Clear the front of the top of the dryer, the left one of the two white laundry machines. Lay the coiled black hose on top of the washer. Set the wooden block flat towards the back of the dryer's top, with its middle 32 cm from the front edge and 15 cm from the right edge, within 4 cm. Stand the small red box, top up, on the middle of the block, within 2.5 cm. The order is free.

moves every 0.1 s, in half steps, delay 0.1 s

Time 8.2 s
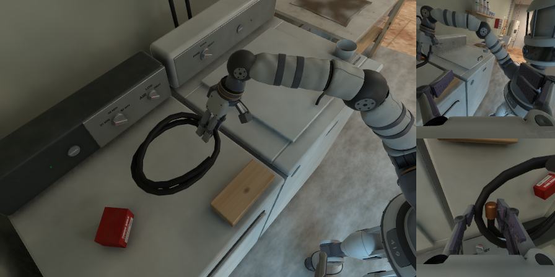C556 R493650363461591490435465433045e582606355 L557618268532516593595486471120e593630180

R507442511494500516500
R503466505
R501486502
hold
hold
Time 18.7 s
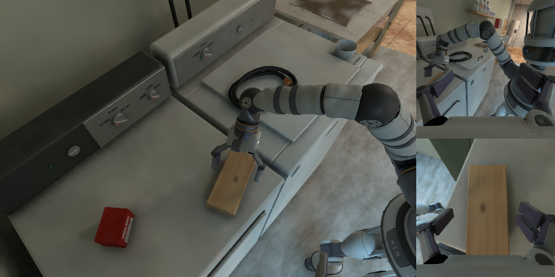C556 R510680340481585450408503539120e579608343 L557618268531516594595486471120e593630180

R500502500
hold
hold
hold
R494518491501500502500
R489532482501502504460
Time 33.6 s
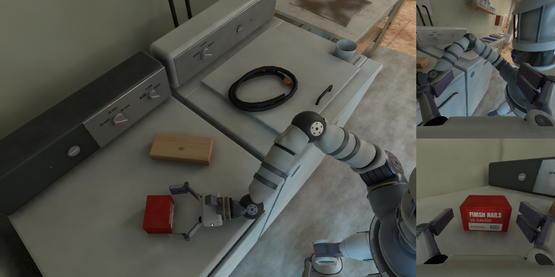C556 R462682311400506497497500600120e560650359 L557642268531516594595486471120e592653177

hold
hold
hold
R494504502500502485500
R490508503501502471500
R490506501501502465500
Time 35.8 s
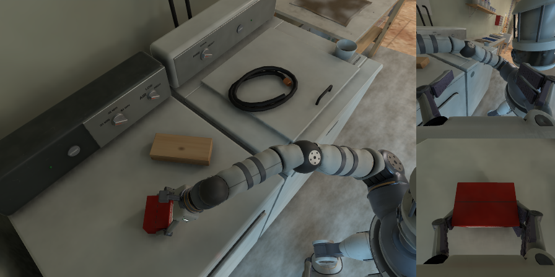C556 R456687311433574500501500600094e555657339 L557642268531516594595486471120e592653177

hold
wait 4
R500496500
hold
hold
hold
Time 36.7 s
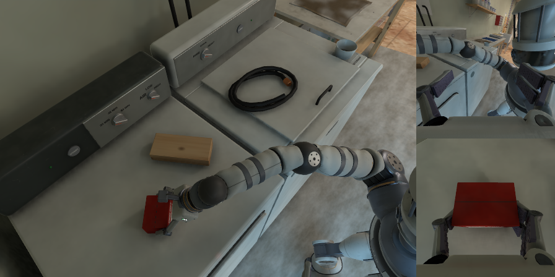C556 R455686311433574500501500600094e555657338 L557642268531516594595486471120e592653177

R504476509
R509456520
R517444547501502502500
R521450573500506500500
R523460597500508500500 L501500502
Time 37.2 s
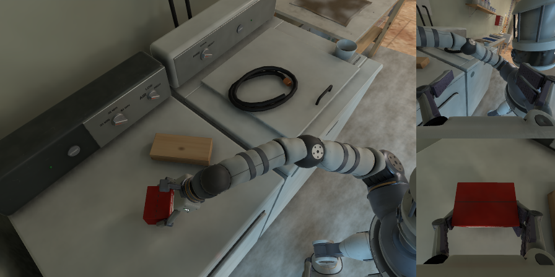C556 R458677320433574501502500600094e557651345 L557642268531516594595486471120e592653177

R525472609500508500500
R526478615500508500500
R526480615500510500500
R525480609500510500500
R521482602500508500500
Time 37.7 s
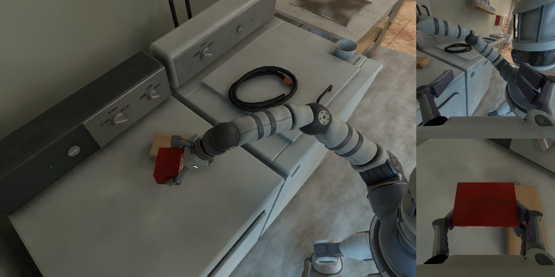C556 R464672348433574506510500600094e565646366 L557642268531516594595486471120e592653177

R520488592500506500500
R518494576500506500500
R512508555
R508522539502504499500
R506528523
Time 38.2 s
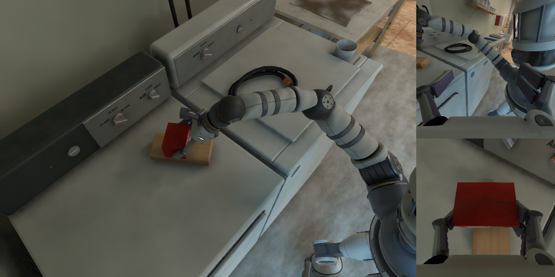C556 R468673366433574509514500599094e570647377 L557642268531516594595486471120e592653177

R505524511500500500500
R503514503
hold
hold
hold
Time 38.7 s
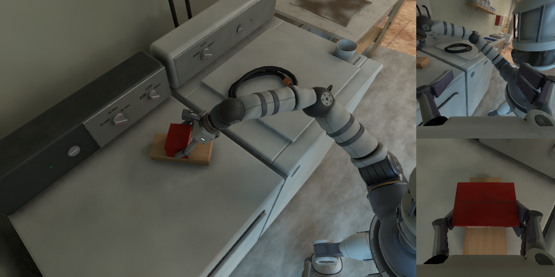C556 R468677368433574509514500599094e571648380 L557642268531516594595486471120e592653177

R500498500500500500526
hold
hold
hold
hold
hold
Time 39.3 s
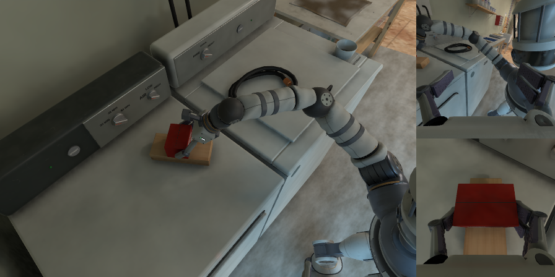C556 R468676368433574509514500599118e570648380 L557642268531516594595486471120e592653177

hold
R500500500
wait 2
R522478496499500496500
R546456494500500492500e517488510
R570434490499500488500e520490513
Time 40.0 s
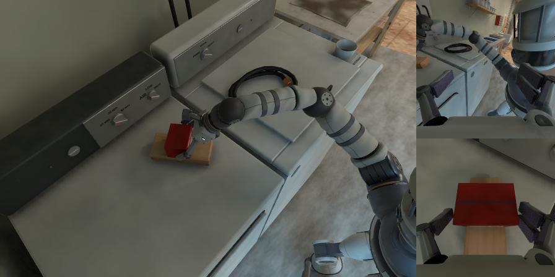C556 R471673367435575509514500599120e572647381 L557642268531516594595486471120e592653177

R580430489498500484500e515492510
R582432489498500484500e510494508
R577440488498500484500e507494502
R566452491498500486500e503494497
R554460492499500488500
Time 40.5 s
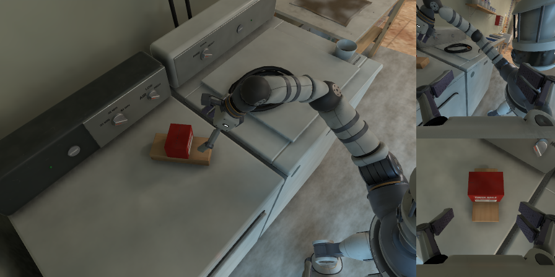C556 R491657365443582508514500599120e576645383 L557642268531516594595486471120e592653177

R532478496
hold
hold
hold
hold
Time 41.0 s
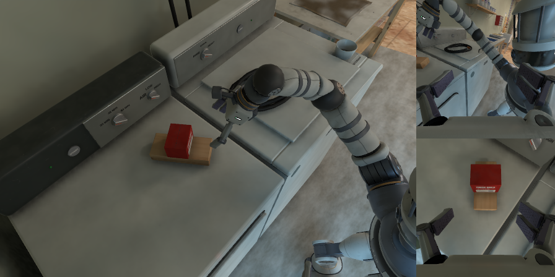C556 R496653364447584508514500599120e577644382 L557642268531516594595486471120e592653177

hold
hold
hold
hold
hold
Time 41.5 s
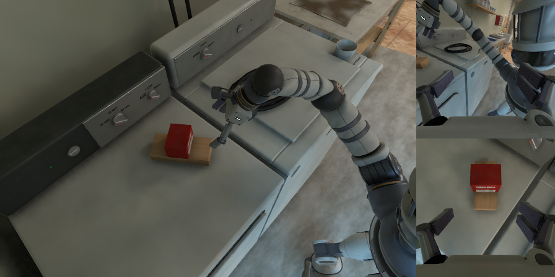C556 R496653364447584508514500599120e577644382 L557642268531516594595486471120e592653177

hold
hold
hold
hold
hold
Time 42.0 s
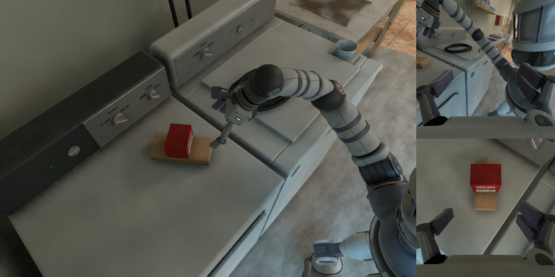C556 R496653364447584508514500599120e577644382 L557642268531516594595486471120e592653177

done
